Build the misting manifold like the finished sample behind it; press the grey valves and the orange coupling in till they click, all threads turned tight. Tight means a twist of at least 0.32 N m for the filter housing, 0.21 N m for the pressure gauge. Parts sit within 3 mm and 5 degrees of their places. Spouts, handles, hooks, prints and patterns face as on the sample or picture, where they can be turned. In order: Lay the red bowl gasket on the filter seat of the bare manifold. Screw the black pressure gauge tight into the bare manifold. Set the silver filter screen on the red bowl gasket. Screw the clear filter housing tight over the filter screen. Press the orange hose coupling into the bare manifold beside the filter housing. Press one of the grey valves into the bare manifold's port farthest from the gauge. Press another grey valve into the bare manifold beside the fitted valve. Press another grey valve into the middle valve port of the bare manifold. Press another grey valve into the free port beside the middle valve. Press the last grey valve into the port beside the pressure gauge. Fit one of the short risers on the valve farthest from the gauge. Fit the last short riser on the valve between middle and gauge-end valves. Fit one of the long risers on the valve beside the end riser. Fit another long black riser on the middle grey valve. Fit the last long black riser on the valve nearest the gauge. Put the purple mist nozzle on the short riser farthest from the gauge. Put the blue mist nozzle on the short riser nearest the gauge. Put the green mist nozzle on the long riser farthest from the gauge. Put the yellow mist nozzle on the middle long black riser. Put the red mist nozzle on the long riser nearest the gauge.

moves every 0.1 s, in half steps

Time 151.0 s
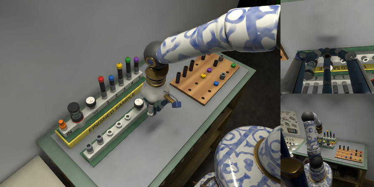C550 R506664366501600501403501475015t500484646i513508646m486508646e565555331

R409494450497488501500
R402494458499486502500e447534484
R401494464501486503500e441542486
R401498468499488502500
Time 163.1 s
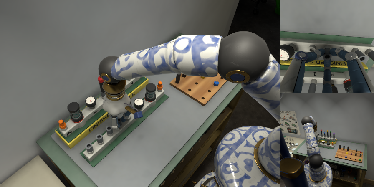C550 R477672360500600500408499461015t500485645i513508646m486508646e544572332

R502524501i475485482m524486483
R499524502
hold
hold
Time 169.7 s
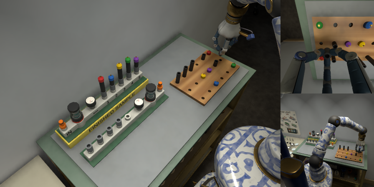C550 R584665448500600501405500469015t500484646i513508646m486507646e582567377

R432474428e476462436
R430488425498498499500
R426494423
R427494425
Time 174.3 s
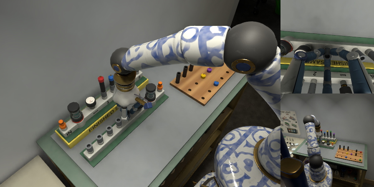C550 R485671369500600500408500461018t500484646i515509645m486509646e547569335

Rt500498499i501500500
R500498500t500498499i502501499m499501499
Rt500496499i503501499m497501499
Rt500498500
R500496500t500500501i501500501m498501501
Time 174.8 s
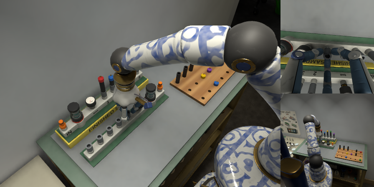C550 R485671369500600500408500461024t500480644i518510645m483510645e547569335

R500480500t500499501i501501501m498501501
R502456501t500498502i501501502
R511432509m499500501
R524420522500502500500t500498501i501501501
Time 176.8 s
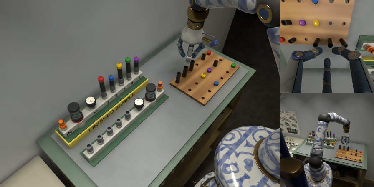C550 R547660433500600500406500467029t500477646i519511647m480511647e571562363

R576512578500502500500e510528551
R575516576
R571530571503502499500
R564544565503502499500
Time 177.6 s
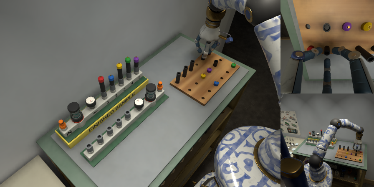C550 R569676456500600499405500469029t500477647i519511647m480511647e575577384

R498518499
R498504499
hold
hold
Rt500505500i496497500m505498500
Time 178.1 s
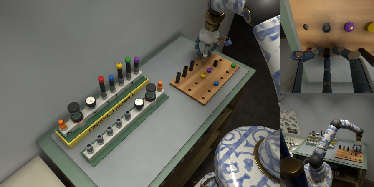C550 R569679456500600500405500469029t500477647i519511647m480511647e575578385

hold
Rt500505500i496497500m505497500
Rt500505500i495498500m505497500
Rt500505500i495498500m505497500
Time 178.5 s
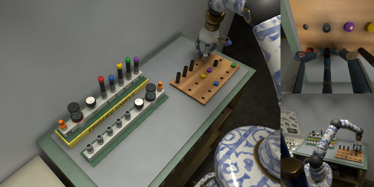C550 R569679456500600500405500469018t500483647i515508647m486508647e575578385

Rt500505500i495498500m505497500
Rt500502499i496498498m504497498
Rt500508495i489493493m512493492
Rt500514492i482489488m519489487
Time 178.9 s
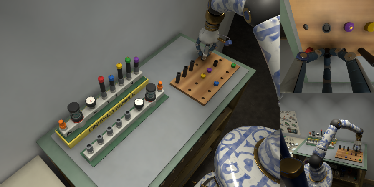C550 R569679456500600500405500469014t500485647i513508647m487507648e575577385

Rt500516491i481489487m520489486
R500492500
R500476500m519490488
R499456497
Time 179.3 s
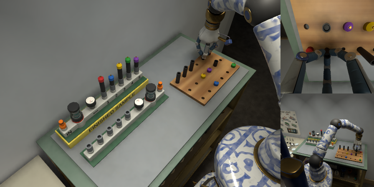C550 R569677456500600500405500469011t500486646i512507646m488506646e575577384

R496438491i482489488
R487426474e497462460
R471428450500500500500
R456444430
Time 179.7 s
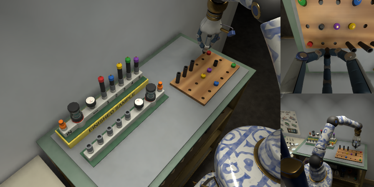C550 R566662450500600500405500469011t500486646i512507646m488506646e575568375

R449468415
R446488408
R442496406
R440498405
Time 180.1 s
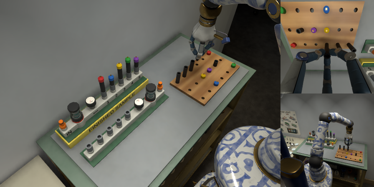C550 R554658431500600501405500469011t500486646i512507646m488507646e575559360

R442498406
R441498408
R437498411e496484450
R434496413
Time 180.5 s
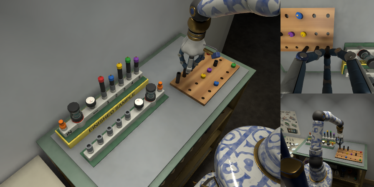C550 R541657411500600501405500469011t500486646i512507646m488507646e575554348

R430496416
R429498417
R424498422
R421498424
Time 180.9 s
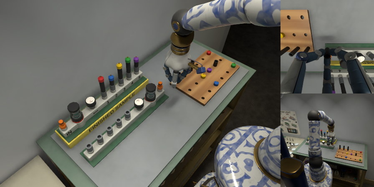C550 R528657395500600501405501469011t500486646i512507646m488507646e573553341

R420498426
R416498429
R415496430e462516477
R413496434e459520475
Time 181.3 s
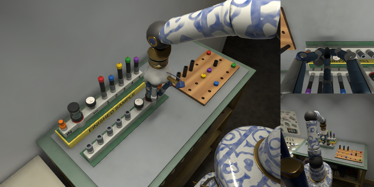C550 R508656377501600501405501469011t500486646i512507646m488507646e566555336

R414498432e457522479
R415498435e456524480
R413498434e454528479
R412498431e453534478
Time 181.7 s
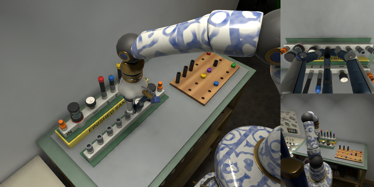C550 R489656362501600501405501469011t500486646i512507646m488507646e556561331

R414498432e452538480
R413498434e450542479
R415498435e449548481
R417500436e448554483
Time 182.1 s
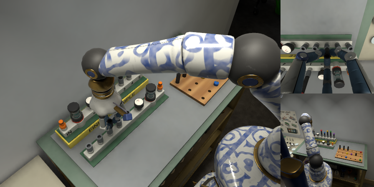C550 R470655347501600501405501469011t500486646i512507646m488507646e545570326

R420504438e447562484
R435512448e457556487
R457522467498500504500e470542493
R477520483
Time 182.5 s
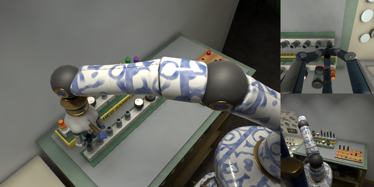C550 R456657337501600501405501469011t500486646i512507646m488507646e535583323

hold
hold
hold
hold
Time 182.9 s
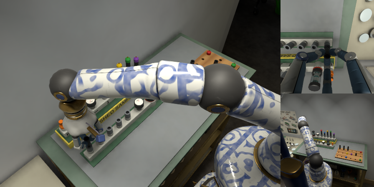C550 R455659335500600500405500470011t500486646i512507646m488507646e534584323

R499506502t500518490i479486485m522488485
R499510502t500520488i477485483m524487483
R500512500
R500512500t500518490i479487485m521488485
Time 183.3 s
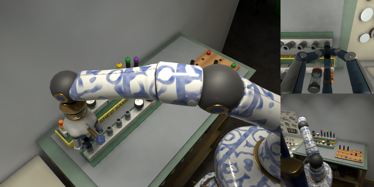C550 R455661336500600500405500470011t500486646i512506646m489507646e534584323

R500514500t500514493i483489489m517490489
R499516502
R500522500
R500530500
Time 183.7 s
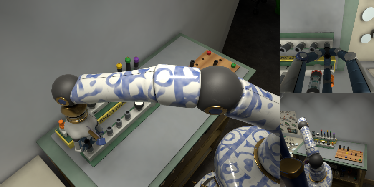C550 R454665336499600500405500469011t500486646i512506646m489507646e533585323

R500526500t500516491i481488487m519489487
R500528500499500497500t500518490i479487486m522487486
Rt500519489i475487483m524486483
hold
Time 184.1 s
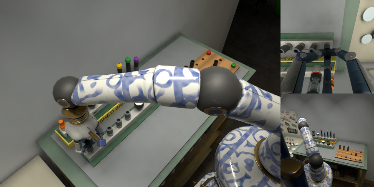C550 R455665336499600500405499469011t500487645i512506645m489507645e533586323

hold
R500512500t500510495i487493493m513492493
R500500500t500499500i500499500m501500500
R500498500i501500500m499500500
R500498500t500499500i501501500m499501500
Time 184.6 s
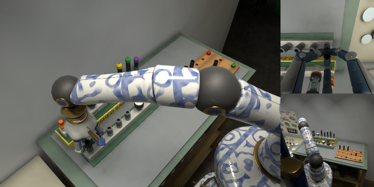C550 R454665335500600500405500469014t500485646i513507646m487507646e533586323

R500498500t500499500i501501500m499501500
Rt500498500i502501500m498501500
Rt500494500i505503500m495503500
Rt500494500m495503500
Rt500496501i504503501
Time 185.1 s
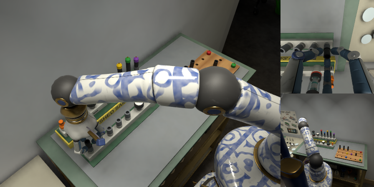C550 R454665335500600500405500469026t500478646i518510646m482510646e533586323

Rm497501501
R502496501
R502478501
R509462505
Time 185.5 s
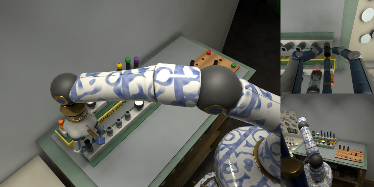C550 R455662336500600500405500469029t500478647i519511647m480511647e534585324

R539464521t500499500
R570478539
R589490549
R595500552
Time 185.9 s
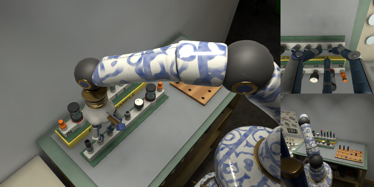C550 R470658344500600500405499469029t500477647i519511647m480511647e544572325

R597504551e560442508
R597506551
R595506552
R595506555
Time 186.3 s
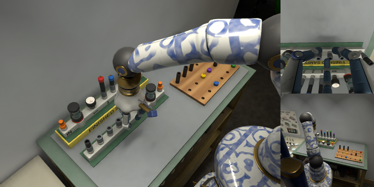C550 R491659356499600500405499469029t500477647i519511647m480511647e557560328

R594506557501500498500
R592506557
R590506561
R588506564
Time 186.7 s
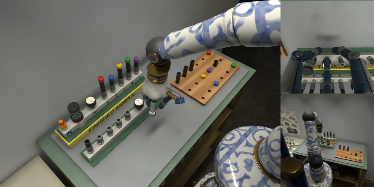C550 R509661367499600500405499469029t500477647i519511647m480511647e568554333

R585506570
R582506570
R580506574e520496518
R578506577e513498518
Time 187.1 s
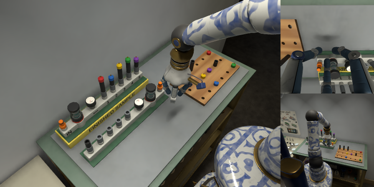C550 R529662384499600499405499469029t500477647i519511647m480511647e575551337

R575506580
R572506581
R573508584
R573506584
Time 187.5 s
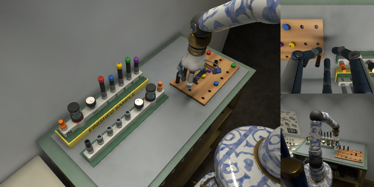C550 R545664402500600499405499469029t500477647i519511647m480511647e577552345

R571506583503500499500
R571506583
R571506583
R571506583
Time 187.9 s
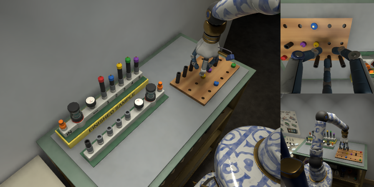C550 R560665420500600499405499469029t500477647i519511647m480511647e577555355

R572508581e499524552
R572508581
R572514581
R568522576
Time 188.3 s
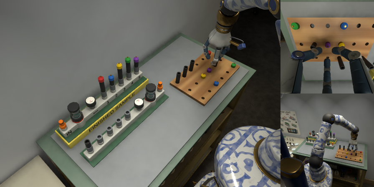C550 R576668438500600499405499469029t500477647i519511647m480511647e578561368

R550538558
R530550537
R514548517
R504536505
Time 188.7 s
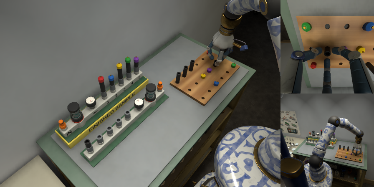C550 R582677445500600499405499469029t500477647i519511647m480511647e580568378

R500518500
hold
R498500499
hold
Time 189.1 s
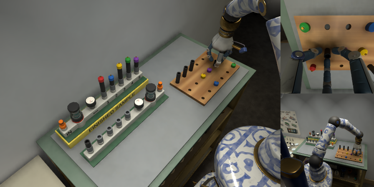C550 R581679445500600500405500469029t500477647i519511647m480511647e580569379

Rt500503500i498499500m503499500
Rt500505500i496498500m505498500
Rt500505500
Rt500505500i495498500m505497500
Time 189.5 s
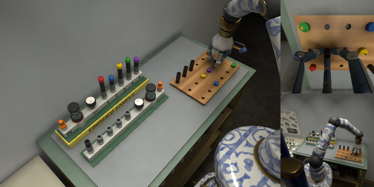C550 R581679445500600500405500469022t500481647i517510647m484510647e579569379

Rt500505500i495497500m504497500
Rt500505500m504497500
Rt500505500i495497500m505497500
Rt500504498i495497497m505497497
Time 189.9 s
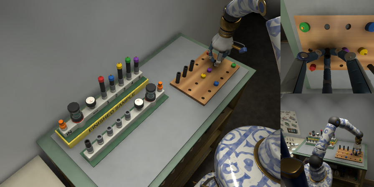C550 R581679445500600500405500469014t500485648i513508648m487507648e579569379

Rt500509495i487493492m513493492
Rt500515491i481489486m519489486
R500496500t500516491i480488487m520489487
R500484500
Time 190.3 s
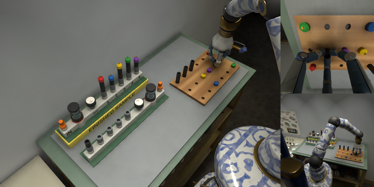C550 R581678445500600500405500469011t500486646i512507646m488507646e580569379

R499470497i481489488
R487456486
R470446472
R449454451e484468446
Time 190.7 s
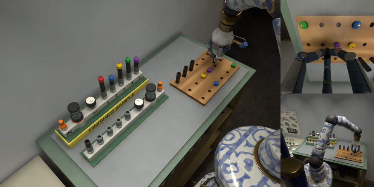C550 R577669441500600500405500469011t500486646i512507646m489507646e580564373

R432468433
R423478428
R422484425
R422486425
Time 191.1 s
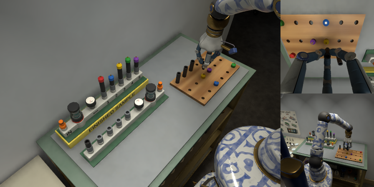C550 R561664425500600501405500469011t500486646i512507646m489507646e577558360

R422486427
R420488426
R421488424
R422486425e489490457
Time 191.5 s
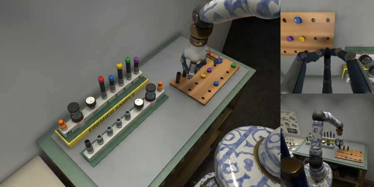C550 R543661408500600501405500469011t500486646i512507646m489507646e575554349

R422486427e487494461
R419488428e487496465
R419488428
R418486430
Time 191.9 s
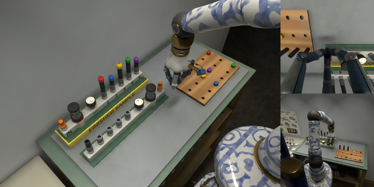C550 R526658393500600501405501469011t500486646i512507646m489507646e572553341

R416486433
R415486435
R413488438
R410488439
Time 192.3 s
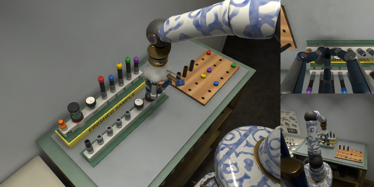C550 R507655379501600501405501469011t500486646i512507646m489507646e567555336

R408488443
R409488445e453526481
R408490447e450532479
R412500449499500502500m518488488e449536485
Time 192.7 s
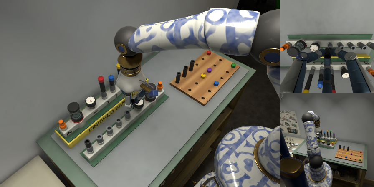C550 R487653366501600501405501469011t500486646i512507646m489507646e556561332

R422514455e451538489
R448526469
R475532484
R491522495
